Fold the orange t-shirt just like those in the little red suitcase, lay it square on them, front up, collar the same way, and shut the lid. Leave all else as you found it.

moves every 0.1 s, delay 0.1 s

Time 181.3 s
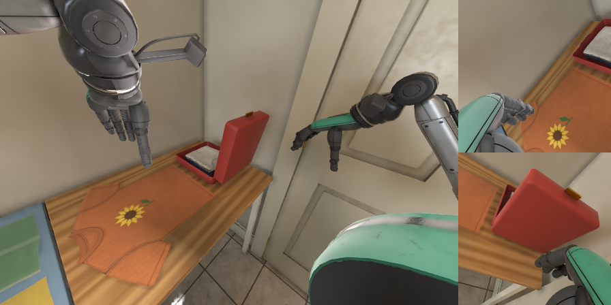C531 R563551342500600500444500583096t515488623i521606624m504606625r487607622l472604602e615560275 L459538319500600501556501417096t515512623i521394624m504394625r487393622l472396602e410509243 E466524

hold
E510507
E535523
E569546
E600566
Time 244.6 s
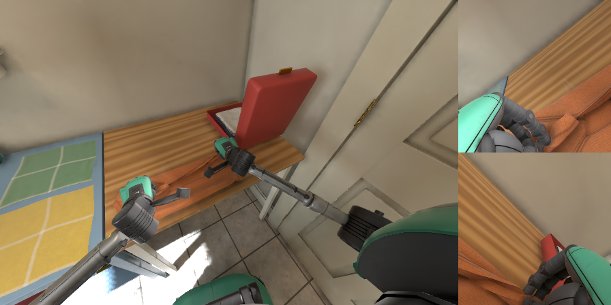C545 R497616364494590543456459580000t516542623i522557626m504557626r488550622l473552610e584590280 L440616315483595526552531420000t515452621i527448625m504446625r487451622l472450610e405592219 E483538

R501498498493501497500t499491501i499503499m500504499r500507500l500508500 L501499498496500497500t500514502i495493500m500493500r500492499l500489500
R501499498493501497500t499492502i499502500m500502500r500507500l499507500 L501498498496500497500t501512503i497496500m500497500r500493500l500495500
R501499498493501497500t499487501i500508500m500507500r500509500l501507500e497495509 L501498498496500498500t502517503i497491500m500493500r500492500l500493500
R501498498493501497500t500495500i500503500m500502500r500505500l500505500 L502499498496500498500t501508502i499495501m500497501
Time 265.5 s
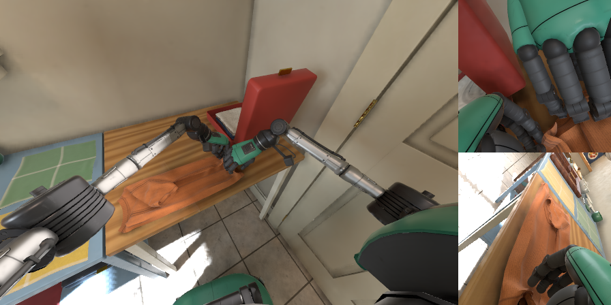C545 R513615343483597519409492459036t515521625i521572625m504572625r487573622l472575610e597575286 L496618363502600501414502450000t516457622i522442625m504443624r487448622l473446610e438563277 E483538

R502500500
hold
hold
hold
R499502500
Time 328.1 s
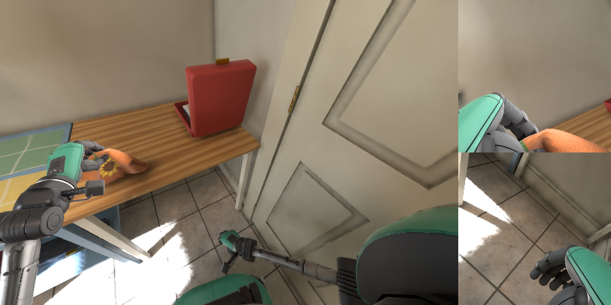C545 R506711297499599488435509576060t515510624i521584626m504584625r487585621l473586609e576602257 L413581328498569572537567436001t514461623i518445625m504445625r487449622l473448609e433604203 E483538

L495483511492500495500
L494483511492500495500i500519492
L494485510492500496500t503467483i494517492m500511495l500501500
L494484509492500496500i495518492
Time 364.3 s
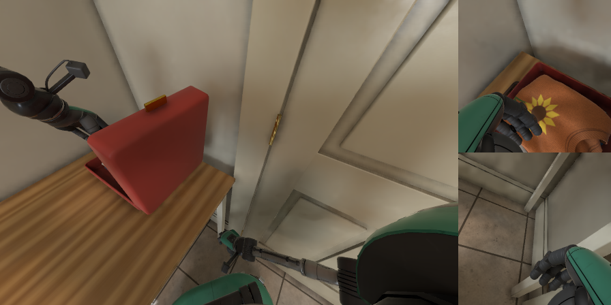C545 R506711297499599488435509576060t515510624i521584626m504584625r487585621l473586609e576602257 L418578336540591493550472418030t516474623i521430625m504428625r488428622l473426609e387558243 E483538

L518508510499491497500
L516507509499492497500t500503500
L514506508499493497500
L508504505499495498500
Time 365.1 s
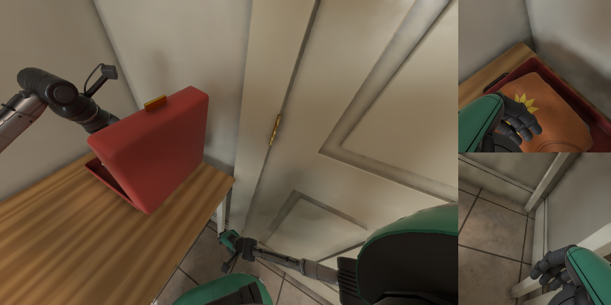C545 R506711297499599488435509576060t515510624i521584626m504584625r487585621l473586609e576602257 L428582342547588498562466429035t515478624i521429626m504428626r488428622l473426609e392561250 E483538

B493503499
B481508498
B468514496
B457518495
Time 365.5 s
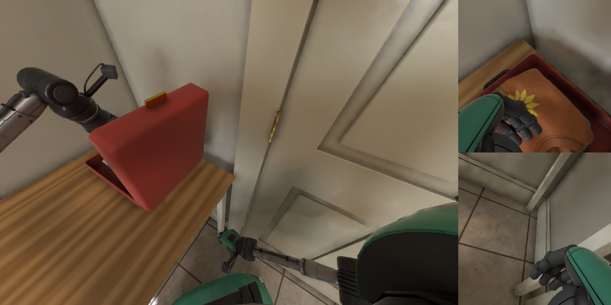C546 R506711296499599487435509576060t515510624i521584626m504584625r487585621l473586609e576601257 L428582342547588497562465430035t515478624i521429626m504428626r488428622l473426609e392560250 E483538

B449521495
B446523495
B447523494
B452520494
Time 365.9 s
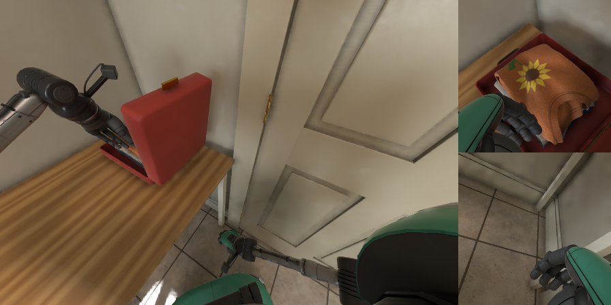C545 R506711298499599488435509576060t515510624i521584626m504584625r487585621l473586609e576602260 L428582342547588498562466429035t515478624i521429626m504428626r488428622l473426609e392561253 E483538

B460517496
B472512497
B485506498
hold
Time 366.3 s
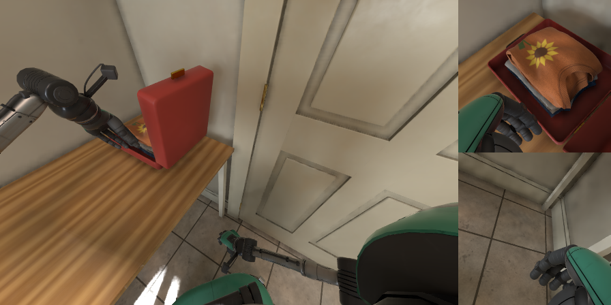C545 R506710298499599488435508576060t515510624i521584626m504584625r487585621l473586609e576602259 L428581342547588499562466429035t515478624i521429626m504428626r488428622l473426609e393561252 E483538

hold
hold
hold
L500495495503498500500i500499500m500499500
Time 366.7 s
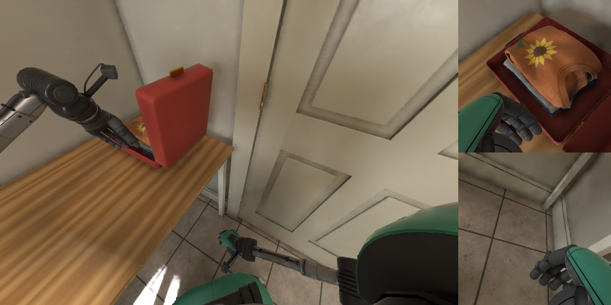C546 R506711297499599487435509576060t515510624i521584626m504584625r487585621l473586609e576602256 L428582342547588498562465429035t515478624i521429626m504428626r488428622l473426609e392561249 E483538

L500493493506497501500t500506500i500494500m500494500r500494500l500494500
L501492492509496501500t500512500i500488500m500488500r500488500l501491500
L501491492509495501500t500516500i500484500m500484500r500484500l500485499
L502490490510495501500t500518500i500482500m500482500r500483500l500484497
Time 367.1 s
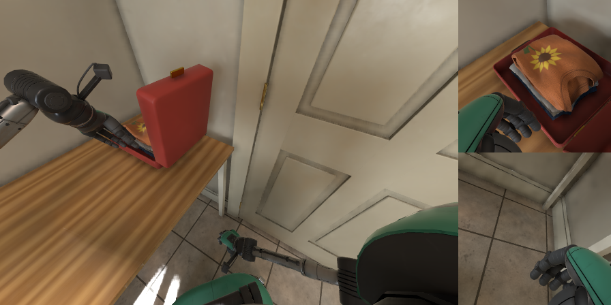C545 R506711297499599488435509576060t515510624i521584626m504584625r487585621l473586609e576602257 L428579340546589509566473429050t515486625i521420626m504420626r488420622l473419610e390561246 E483538

L503489490511495502500t500515500i500486500m500486500r500486500l499487497
L504489489511494502500
L504488490512494502500l500497499
L505488490512494501500
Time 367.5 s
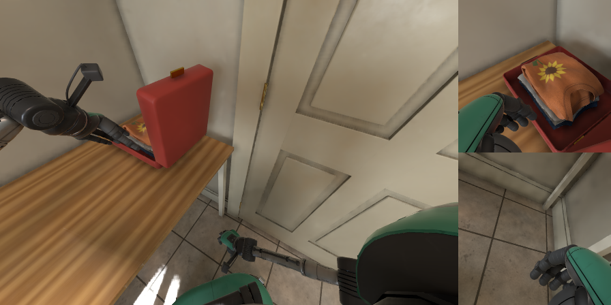C545 R506711297499599488435509576060t515510624i521584626m504584625r487585621l473586609e576602257 L430575337542587526572486432084t515503625i521404626m504404626r488403622l472404607e387562239 E483538

L506488489513494501500
L507487489513493502500
L509487490513493502500
L510487491514493502500
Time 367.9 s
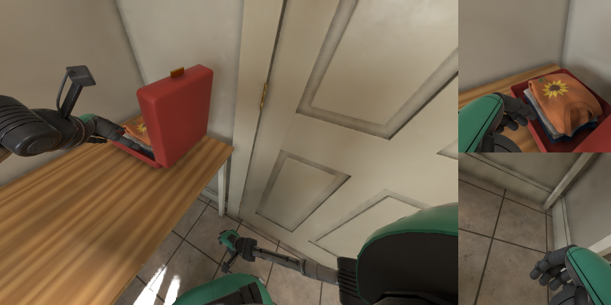C545 R506711297499599488435509576060t515510624i521584626m504584625r487585621l473586609e576602257 L432569333536581546578501438085t515504625i521404626m504404626r488403622l472403606e385563233 E483538

L510487491514493502500
L511488491513493502500
L512488492513494502500e503505502
L513488493513494502500e505506505
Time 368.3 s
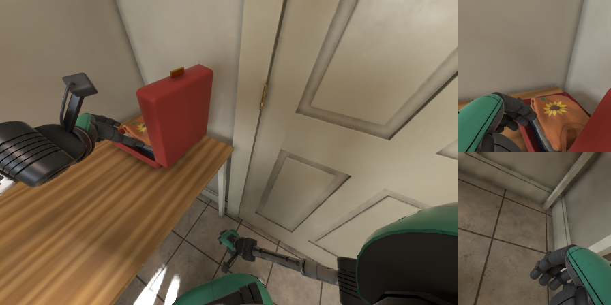C545 R506711297499599488435509576060t515510624i521584626m504584625r487585621l473586609e576602257 L436563330528571564584515448085t515504625i521404626m504404626r488403622l472403606e386566231 E483538

L513488494513494501500e507508507
L514489494512494501500
L514490493511494501500
L515490494510495501500
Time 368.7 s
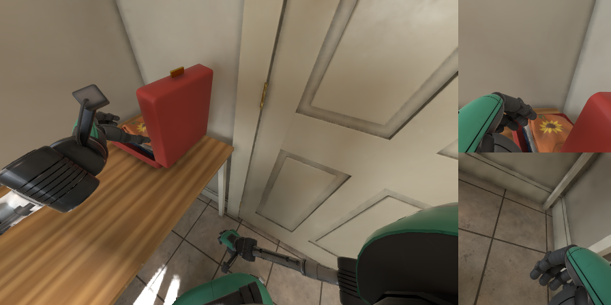C545 R506710297499599488435509576060t515510624i521584626m504584625r487585621l473586609e576602257 L441558328520559578588525459085t515504625i521404626m504404626r488403622l472403606e388569234 E483538

L516491496509495502500
L517491497509495502500
L516492498508496501500
L510495499
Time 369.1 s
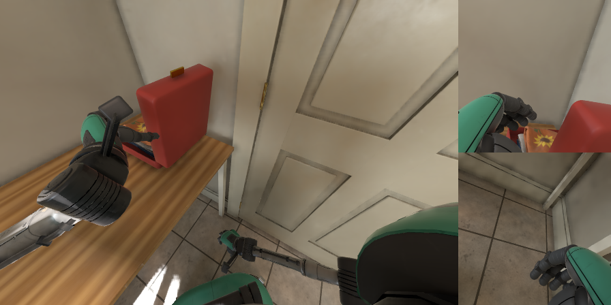C545 R506710297499599488435509576060t515510624i521584626m504584625r487585621l473586609e576602257 L448554326513548587590532469085t515504625i521404626m504404626r488403622l472403606e394573240 E483538

hold
L500500500
hold
L500500501
L501500505
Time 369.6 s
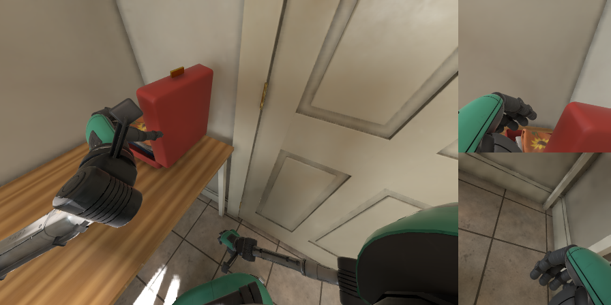C545 R506710297499599488435509576060t515510624i521584626m504584625r487585621l473586609e576602257 L449553326512546588590533470085t515504625i521404626m504404626r488403622l472403606e396574242 E483538

L501500509
L503500512
L504500514500500499500e506498510
L506500515
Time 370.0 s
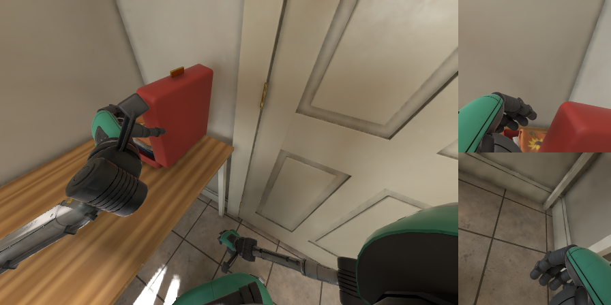C545 R506710297499599488435509576060t515510624i521584626m504584625r487585621l473586609e576602257 L450553330512546588590533470085t515504625i521404626m504404626r488403622l472403606e398575244 E483538

L507500515
L508500514
L508500513t500498500i500501500m500502500r500502500l500502501
L507500512t500492500i500507500m500508500r500508500l500507503
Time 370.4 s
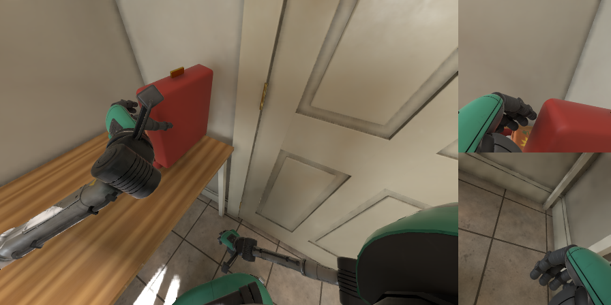C545 R506711297499599488435509576060t515510624i521584626m504584625r487585621l473586609e576602257 L453553336513546588590532470085t515504625i521404626m504404626r488403622l472403606e401575249 E483538

L507499509t500489500i500510500m500511500r500511500l500510503
L504499505t500490500i500510500m500510500r500510500l500505502
Lt500497500i500497500m500505500r500505500l500504501
Lt500497500
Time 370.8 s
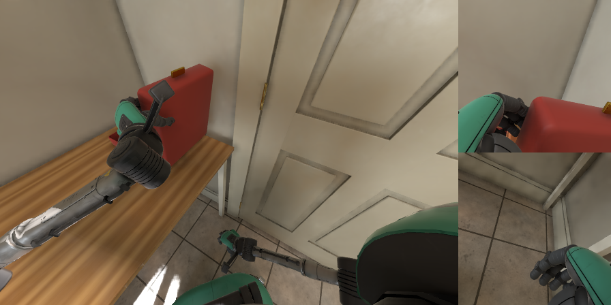C545 R506711297499599488435509576060t515510624i521584626m504584625r487585621l473586609e576602257 L455553340512546588590532471064t515493625i521412626m504415626r488414622l472411609e404575252 E483538

L501500500i500501500r500503500l500505500
Lt500496500i500506500r500501500l500500499
hold
L500499500500500499500t500497500i500505500m500502500l500502500
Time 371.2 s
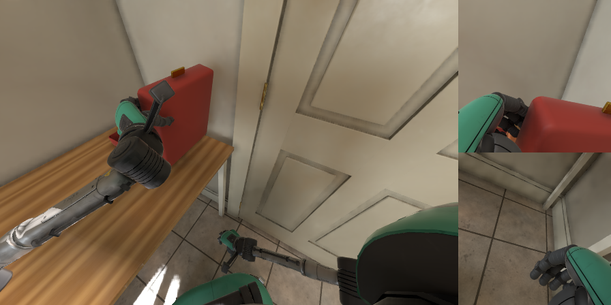C545 R506711297499599488435509576060t515510624i521584626m504584625r487585621l473586609e576602257 L455553340513546588590532471062t515490625i521412626m504415626r488414622l472414609e404575252 E483538

L497498501499500497500t500497500m500503500l500504500
L494497503499500495500t500497500i500504500l500505500
L490496505499500494500t500503500i500501500m500499500l500498500
L488496506500500493500l500495500e494497496
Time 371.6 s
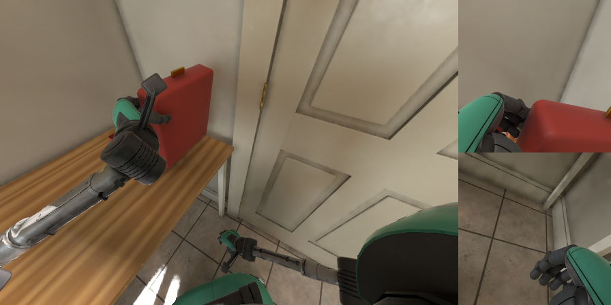C545 R506711297499599488435509576060t515510624i521584626m504584625r487585621l473586609e576602257 L453553340515546587591527470056t515488625i521416626m504418626r488415622l472418609e404575252 E483538

L486496506500500493500
L486497507500500492500
L485497508499500492500
L484497508499500491500
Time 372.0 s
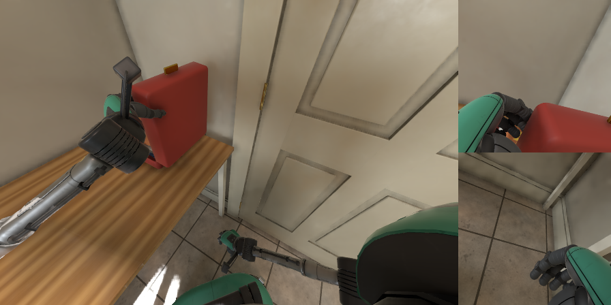C545 R506711297499599488435509576060t515510624i521584626m504584625r487585621l473586609e576602257 L448551343520545587594517470061t514492625i521416626m504416626r488415622l472413609e402575250 E483538

L483498509499499490500
L483498509500499490500
L482498510500499490500t502498500
L480500510499499489500t502497499e495498495
